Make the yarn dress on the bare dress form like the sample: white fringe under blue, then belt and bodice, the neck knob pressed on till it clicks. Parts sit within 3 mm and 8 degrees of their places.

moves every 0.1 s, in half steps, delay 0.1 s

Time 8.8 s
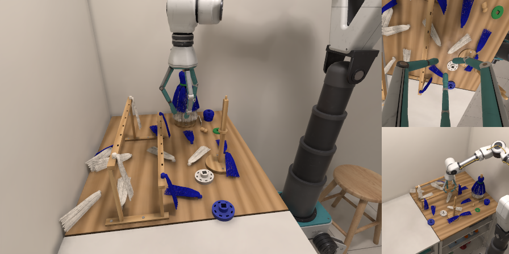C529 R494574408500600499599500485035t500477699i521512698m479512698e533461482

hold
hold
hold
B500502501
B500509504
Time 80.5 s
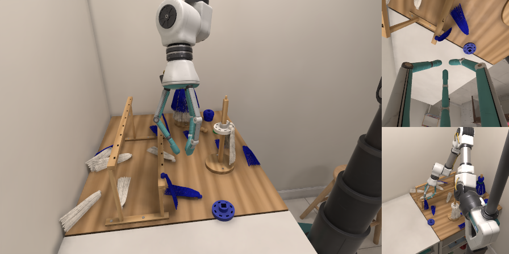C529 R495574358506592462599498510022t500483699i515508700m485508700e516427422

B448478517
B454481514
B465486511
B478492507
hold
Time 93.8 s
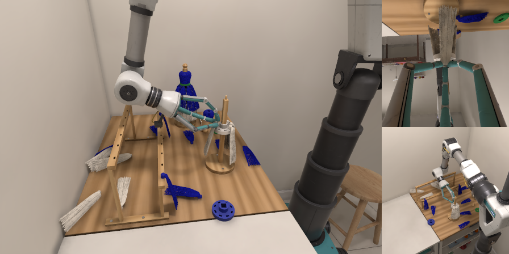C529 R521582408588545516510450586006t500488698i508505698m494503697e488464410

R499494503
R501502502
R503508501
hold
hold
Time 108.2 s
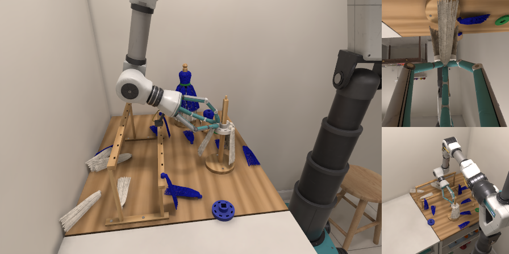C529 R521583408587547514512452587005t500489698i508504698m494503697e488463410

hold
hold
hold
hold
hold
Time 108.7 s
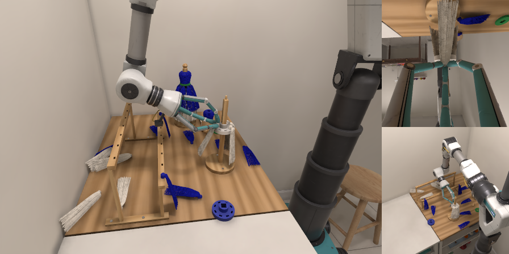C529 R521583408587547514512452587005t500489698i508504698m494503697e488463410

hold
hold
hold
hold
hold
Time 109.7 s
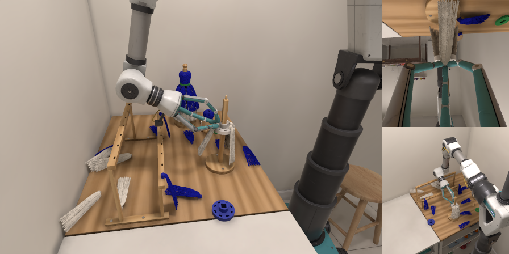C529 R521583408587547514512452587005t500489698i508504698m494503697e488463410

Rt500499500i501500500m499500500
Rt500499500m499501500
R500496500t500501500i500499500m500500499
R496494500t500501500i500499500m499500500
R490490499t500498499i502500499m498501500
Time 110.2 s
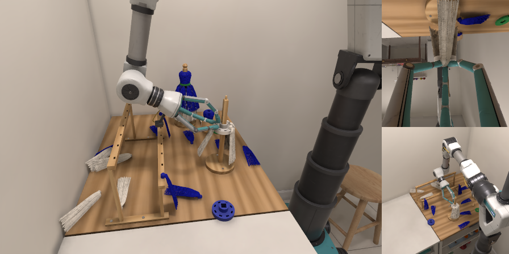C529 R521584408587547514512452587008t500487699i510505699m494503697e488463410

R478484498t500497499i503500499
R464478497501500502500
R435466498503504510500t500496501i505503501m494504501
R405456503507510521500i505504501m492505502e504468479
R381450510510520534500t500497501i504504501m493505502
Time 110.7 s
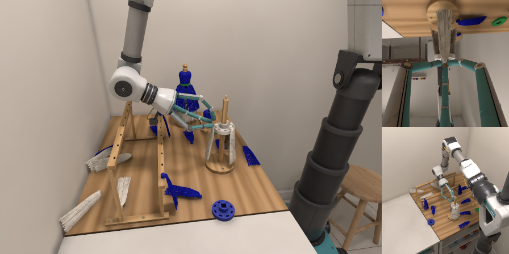C529 R516581407587548514513451586015t500483698i513506698m490505697e488462410

R367450518513526543500i502502501m496503501
R361450522514534549500
R356452526513538552500
R356454529512544553500t500499500
R354458530508546555500
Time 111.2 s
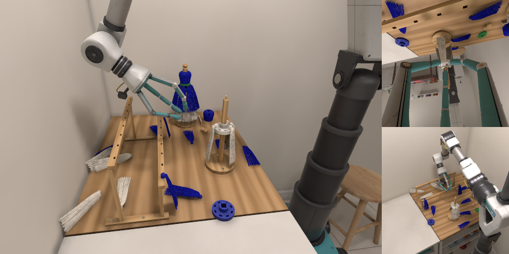C529 R489573409572569504542452577027t500480699i517510699m483510699e491448405

R357460531505548553500
R358464533504550551500e506480515
R359472532500554548500e500496521
R360486533496554546500e495512528
R366514532492556543500e487536537
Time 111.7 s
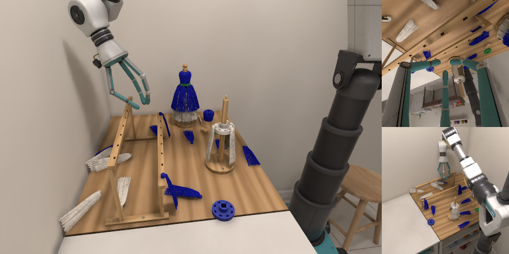C529 R457568413543590487578471556027t500479699i517510699m483510699e494439406

R377544535488554539500e476566543
R401580533486548528500
R428606532486542520500
R455622526489534509500
R475626521489530501500
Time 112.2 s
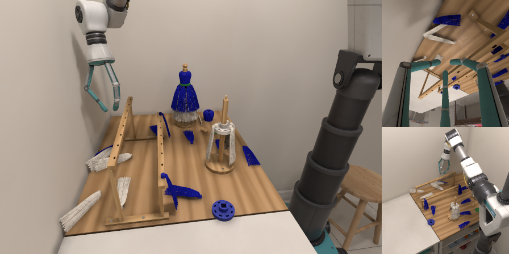C529 R432577418514594470596494526027t500479699i517510699m483510699e491449414

R491624517491526496500
R502622512493526492500
R509622508494526490500
R514618504494524490500
R514602497495520491500
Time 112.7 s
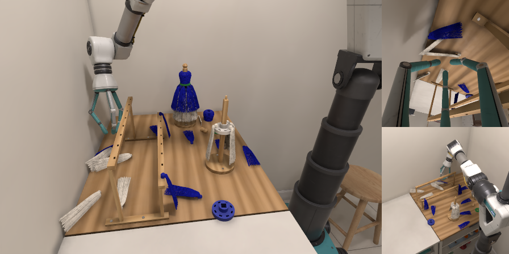C529 R428602421510592463599492507027t500479699i517510699m483510699e488475420

R514580492497514495500
R511548491498510497500
hold
hold
hold
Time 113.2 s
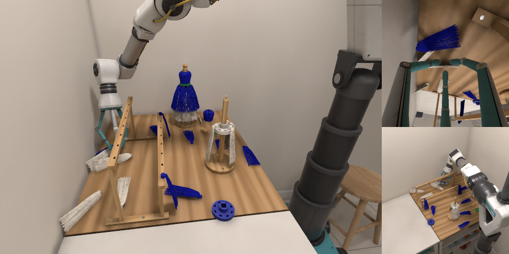C529 R430618420511591459599487498027t500479699i517510699m483510699e490492424

R506496499501500502500
hold
hold
hold
R508504493497500499500
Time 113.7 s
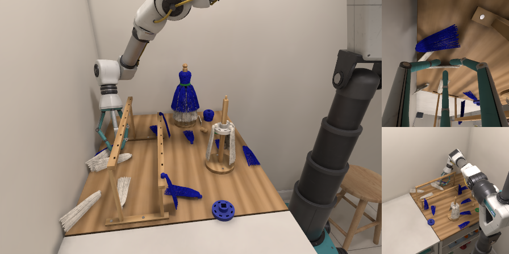C529 R430618420511591459599487498027t500479699i517510699m483510699e490492423

R510510490
R514518485495498498500
R515518482495498498500
R517518481
R514514480t500502500i498499500m501499500
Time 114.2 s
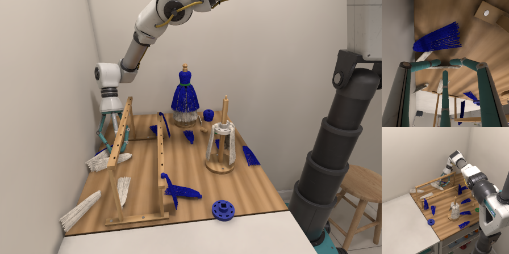C529 R431621418512589457599486499027t500479699i517510699m483510699e491497424

R512508484t500501500m502499500
Rt500505499i492496498m507496498
R508498493t500503500i498499500m502499500
Rt500503499i496498499m503498499
Rt500500501i502501501m498501501
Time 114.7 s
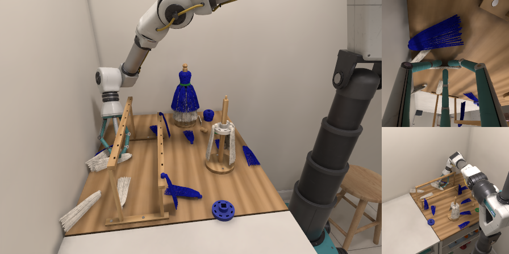C529 R432623415512589457599486499017t500484699i512507699m487507698e491497424

Rt500501500i497498500m502499500
Rt500505499i493496498m506497498
Rt500503501i497498501m502499501
Rt500503501i498499501m501499501
Rt500502501i498499501m496502502
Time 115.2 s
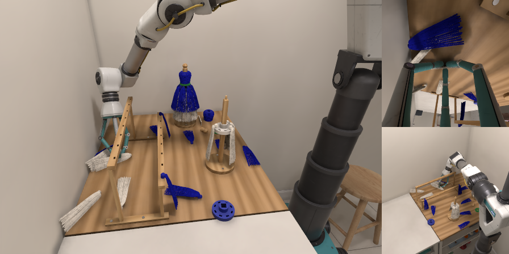C529 R432623415512589457599486499010t500487699i508505699m490506699e491497424

Rt500505500i496498500
Rt500505500i496498500
Rt500505500i496498500
Rt500505500
Rt500504498i496497498m506497498
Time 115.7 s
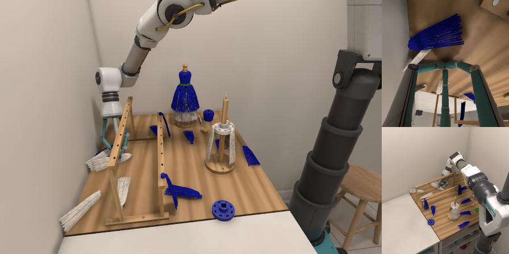C529 R432623415512589457599486499006t500493700i504503700m486508700e491497424

Rt500505498i494496497m508496498
R506492499i494495497m507496498
R506490499
R504484500t500507497i490493496m508496497
R505478502m508496497
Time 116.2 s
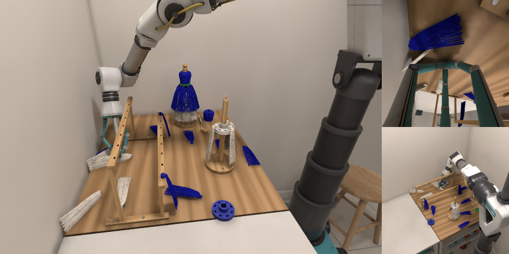C529 R432623415512589457599486499001t500495699i504503699m490505699e491496424

R504468502
R502462503
R504468502
hold
R504488500
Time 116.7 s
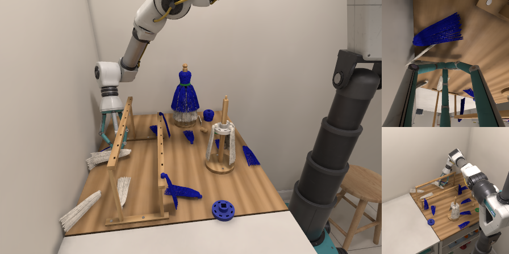C529 R432618416512589457599486499001t500495699i503503699m490505699e490491423

hold
hold
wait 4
R505494497
hold
hold
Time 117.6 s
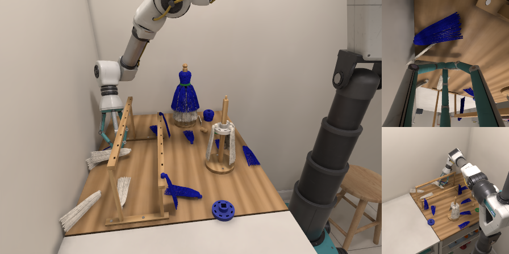C529 R432617416512589457599486499001t500495699i503503699m490505699e490490423

hold
R504496500
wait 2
R504484500499498503500
R503468498498492504500
R500446496498486508500
R500428496496480509500
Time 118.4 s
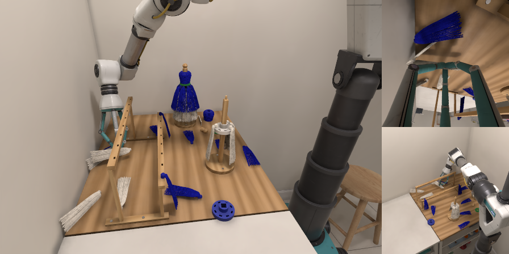C529 R432616415512589456599487500001t500495699i503503699m490505699e489488422

R497412495495476512500
R497402495496474514500
R496394493495474516500
R498388492495474516500
R502384492495476516500
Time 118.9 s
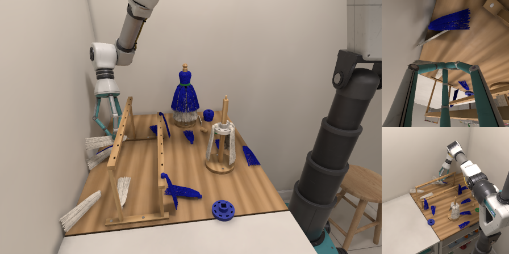C529 R431600415511589456599495516001t500495699i503503699m490505699e488473419

R505380493495480516500e511406491
R509380492497488515500e514402492
R518384495498496513500e519402489
R533390497498510508500
R556402498498522504500
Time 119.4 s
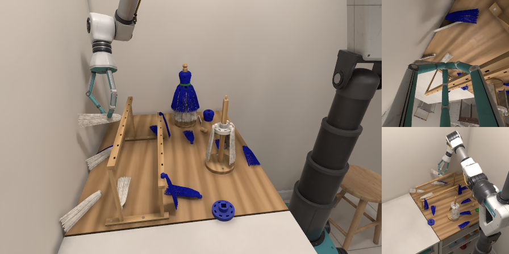C529 R431577413507589455596506527001t500495699i503503699m490505699e490450416

R590424500496534498500
R619452504495546491500
R646482507493554488500
R663506508491560484500
R672524508490564483500e522464522
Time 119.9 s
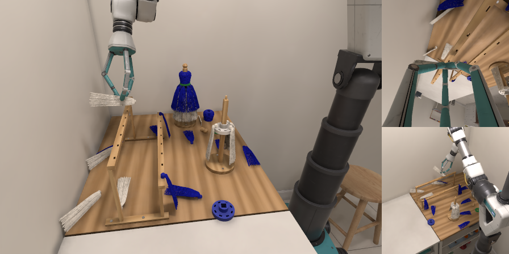C529 R447564414497588452600506504001t500495699i503503699m490505699e499427414

R675540509488566479500e509488525
R675554509487568477500e492518530
R670568507483570475500
R660582506482570473500
R644594503482568473500
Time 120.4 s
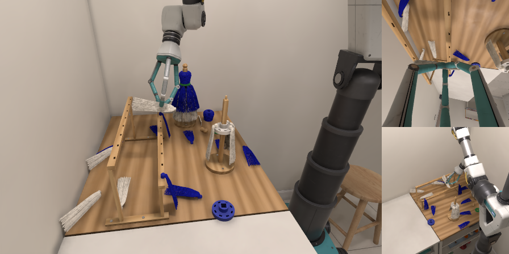C529 R482573416484584448589489455001t500495699i503503699m490505699e499427421

R614600498482558476500
R580602491485548481500
R538610481487536489500
R502616471491524496500
R467616454494512506500
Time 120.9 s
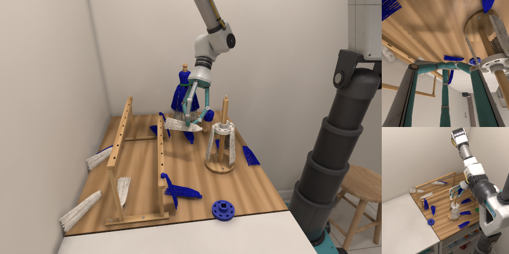C529 R499591415477581446566473430001t500495699i503503699m490505699e491449424

R441612441497500515500
R434600436500492521500
R437590442503490521500
R457572460504492516500
R478556478503496510500
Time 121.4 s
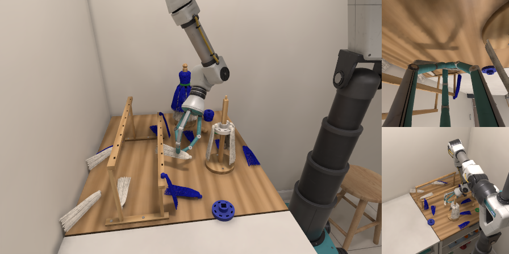C529 R489613405470577444567476430001t500495699i503503699m490505699e488471420

R493538492
R501526497t500506498i491494496
R502516499t500503499i495496497m505498498
Rt500496500i503500499m501500500
Rt500492501i508503500m498502501
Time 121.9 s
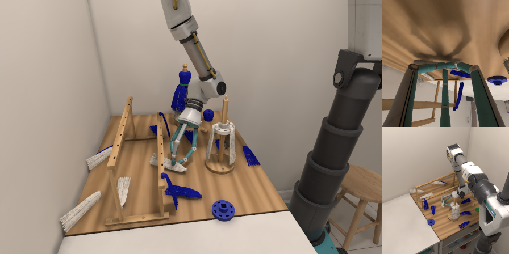C529 R486621402468576444570479431001t500495699i503503699m490505699e488480418

Rt500493501
Ri505503501
Rt500498500i503502500m498501500
R505496504t500495500i504503500m496502500
R507492508
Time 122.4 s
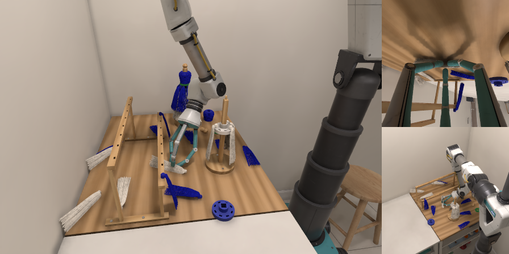C529 R486622402468576444570479431014t500487700i511507700m488507700e488480418

R511486515
R515480522i501500500
R518466527
R516456528
R514462520
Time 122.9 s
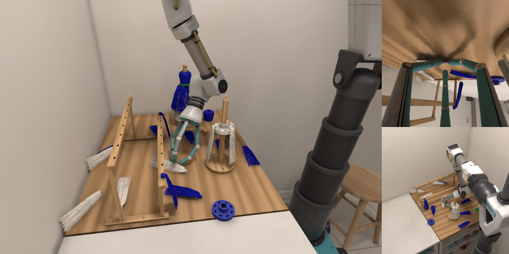C529 R488619405468577444570479431022t500482700i515509700m485509700e488477419

R509476511
R505488504
hold
hold
hold
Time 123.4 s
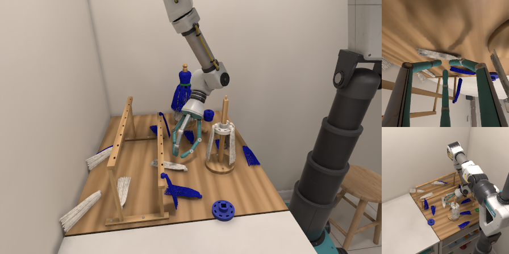C529 R489615407468576444570479431022t500482700i515509700m485509700e488475420

hold
hold
R502500499
R500500500
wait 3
R506478499501490493500
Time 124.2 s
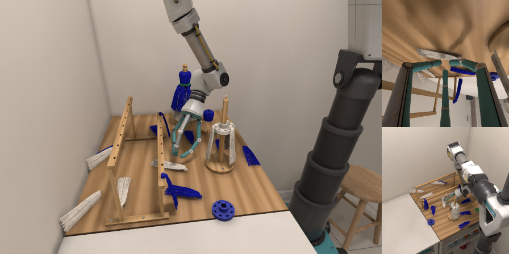C529 R489615407468576444570479431022t500482700i515509700m485509700e488475420

R511458499503480485500
R514434497502468476500e508400526
R516422496501460469500
R513418495498454469500
R508418498498452469500
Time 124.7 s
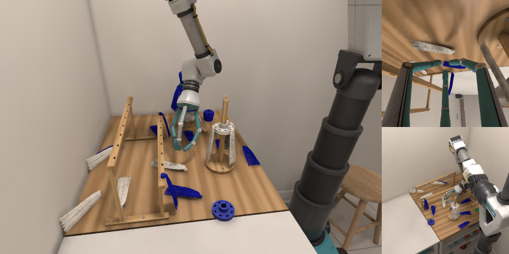C529 R492606406487580441577470443022t500482700i515509700m485509700e489462422

R502422496495452471500
R497426495492452470500
R493428492488450470500
R491428492483448470500
R492430491480444472500
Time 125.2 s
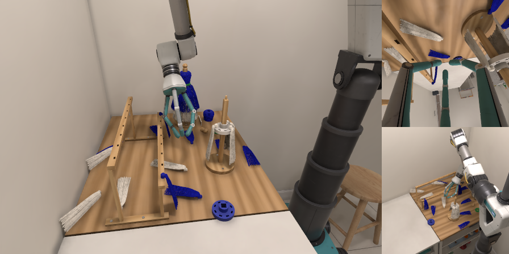C529 R493591405522576439583453472022t500482700i515509700m485509700e491448423

R494436490479442475500
R499452487481440488500
R505472484487440505500
R511498482494444526500
R517522481503448546500
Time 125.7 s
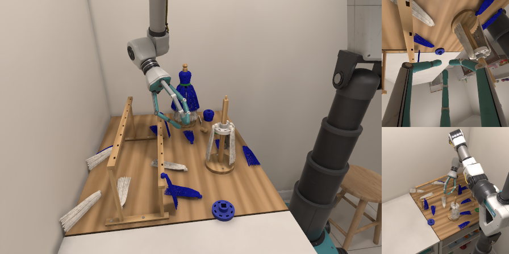C529 R494581403553568448583446514022t500482700i515509700m485509700e491448420

R523540480511454556500
R524550482516456560500
R524554482519460558500
R522554483521462557500
R519552485522466552500
